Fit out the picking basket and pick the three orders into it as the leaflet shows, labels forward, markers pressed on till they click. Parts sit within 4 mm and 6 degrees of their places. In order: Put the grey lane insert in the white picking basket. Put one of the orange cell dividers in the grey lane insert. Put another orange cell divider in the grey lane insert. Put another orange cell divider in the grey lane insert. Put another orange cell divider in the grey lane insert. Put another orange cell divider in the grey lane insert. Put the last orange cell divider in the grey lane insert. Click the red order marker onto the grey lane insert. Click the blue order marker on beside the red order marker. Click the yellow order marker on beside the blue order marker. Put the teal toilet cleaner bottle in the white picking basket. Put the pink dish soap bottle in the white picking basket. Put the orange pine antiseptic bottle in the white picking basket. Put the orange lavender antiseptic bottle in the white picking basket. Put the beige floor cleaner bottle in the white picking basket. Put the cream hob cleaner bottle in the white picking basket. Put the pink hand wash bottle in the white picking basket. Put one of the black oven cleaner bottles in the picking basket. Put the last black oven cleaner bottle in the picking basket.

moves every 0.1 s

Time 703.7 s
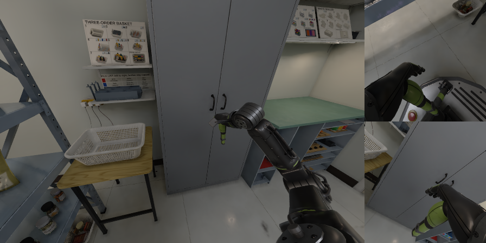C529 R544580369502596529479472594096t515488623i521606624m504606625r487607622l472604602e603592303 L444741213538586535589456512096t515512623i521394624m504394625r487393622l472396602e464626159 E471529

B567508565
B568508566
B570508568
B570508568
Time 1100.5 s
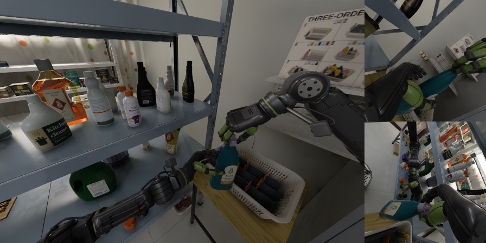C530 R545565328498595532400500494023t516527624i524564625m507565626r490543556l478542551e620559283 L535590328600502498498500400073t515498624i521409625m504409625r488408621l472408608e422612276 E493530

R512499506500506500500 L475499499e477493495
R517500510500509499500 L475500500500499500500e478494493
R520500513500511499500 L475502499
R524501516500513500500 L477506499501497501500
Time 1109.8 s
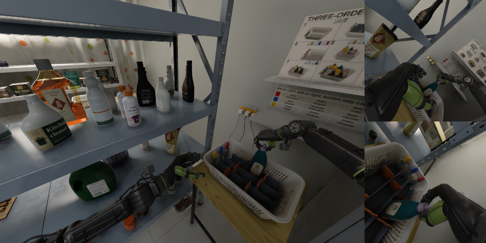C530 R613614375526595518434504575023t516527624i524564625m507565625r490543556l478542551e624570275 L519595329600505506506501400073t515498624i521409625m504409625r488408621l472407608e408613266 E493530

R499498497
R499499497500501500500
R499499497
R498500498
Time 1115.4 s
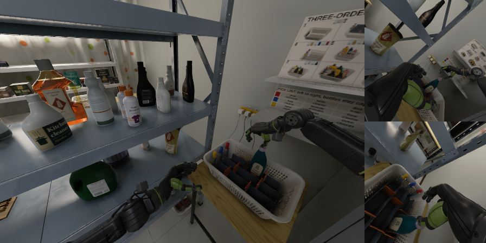C530 R594599368520597516437500578047t515516624i524578625m506578625r490541565l478539560e626567274 L515601320600504509508501400073t515498624i521409625m504409625r488408621l472407608e406619254 E493530

R452502485498503506500e498499504 L481513487501497499500
R452502486499502506500e497501505 L477510498501496499500
R453501486499502506500e495503508 L479504510500496499500
R452503485498502506500 L483499519500497499500
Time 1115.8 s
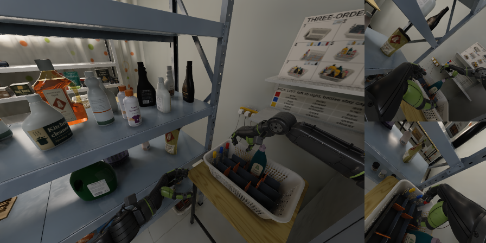C530 R573601362513598513440497580047t515516624i524578625m506578625r490541565l478539560e624568277 L506606319599503514514501401073t515498624i521409625m504409625r488408621l472407608e402621245 E493530

R453503486499502506500 L487496522500498499500
R452503485499502506500 L489495519500498499500
R453502485499503505500 L492495516500498500500
R454501485499503505500 L494495512500498500500
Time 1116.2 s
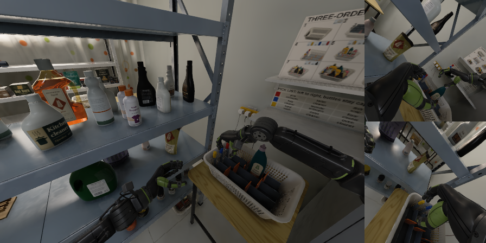C530 R552603356505599511444494583047t515516624i524578625m506578625r490541565l478539560e620571282 L502604328599502517517501401073t515498624i521409625m504409625r488408621l472407608e401618249 E493530

R453502485499502506500 L496496506
R456502485498502505500
R463502487499502504500
R473501491499501503500
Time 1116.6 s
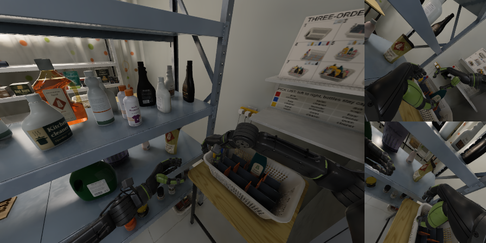C530 R533604350498600509447491585047t515516624i524578625m506578625r490541565l478539560e613575290 L501603330598502518518501402073t515498624i521409625m504409625r488408621l472407608e401617250 E493530

R486500495499500502500
R495499498500500501500 L500499499
hold
hold
hold
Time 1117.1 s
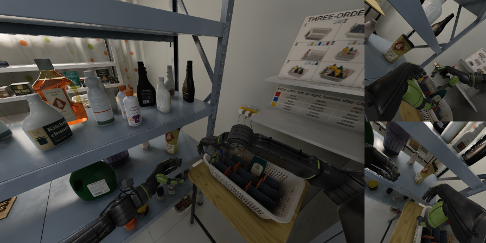C530 R530604349496600508448491585047t515516624i524578625m506578625r490541565l478539560e611576292 L501603330598502518518501402073t515498624i521409625m504409625r488408621l472407608e401617250 E493530

hold
R501499499
hold
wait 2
B499499504
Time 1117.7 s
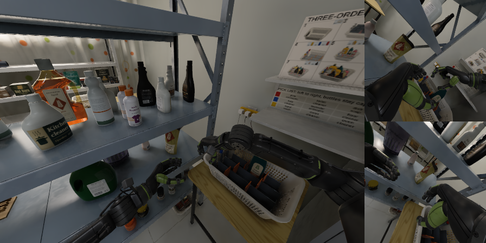C530 R530604349496600508448491585047t515516624i524578625m506578625r490541565l478539560e612576291 L501603330598502518518501402073t515498624i521409625m504409625r488408621l472407608e401617250 E493530

B494495515
B488490531
B482484545
B478480557
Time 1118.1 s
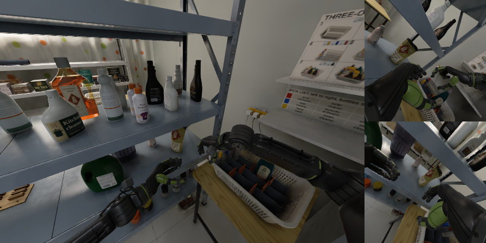C530 R530604348496600508448491585047t515516624i524578625m506578625r490541565l478539560e613576290 L501603329598502518518501402073t515498624i521409625m504409625r488408621l472407608e402617248 E493530

B476478564
R501499500 B474476569
B474476569
B477478563
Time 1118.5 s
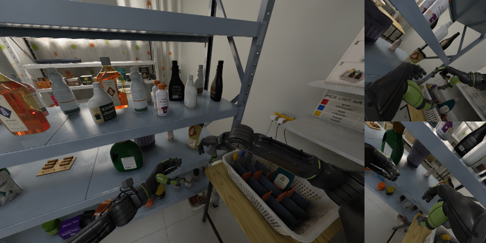C530 R530604349496600508448491585047t515516624i524578625m506578625r490541565l478539560e612576292 L501603330598502518518501402073t515498624i521409625m504409625r488408621l472407608e401617250 E493530

B480481555
B484485542
B489490528
B495496513
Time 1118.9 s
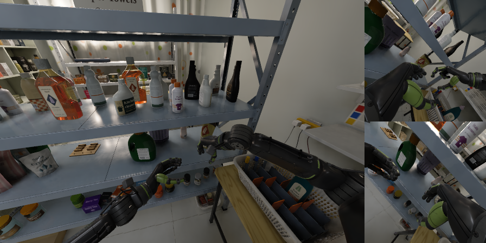C530 R530604349496600508448491585047t515516624i524578625m506578625r490541565l478539560e611576292 L501603330598502518518501402073t515498624i521409625m504409625r488408621l472407608e401618251 E493530

hold
hold
hold
hold
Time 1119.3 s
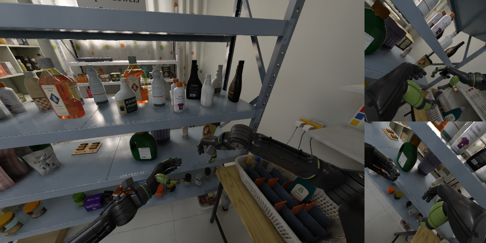C530 R530604349496600508448491585047t515516624i524578625m506578625r490541565l478539560e612576291 L501604330598502518518501402073t515498624i521409625m504409625r488408621l472407608e402617249 E493530

hold
hold
hold
hold
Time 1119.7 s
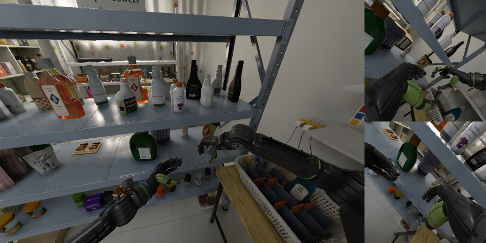C530 R530604349496600508448491585047t515516624i524578625m506578625r490541565l478539560e611576292 L501603330598502518518501402073t515498624i521409625m504409625r488408621l472407608e401617250 E493530

Lt500501500i500498500m500499500
Lt500509499i500489497m500494499r500498500
Lt500522495i500477492m500483496r500488497l500494497
Lt500531488i500468485m500472490r500476492l499483491
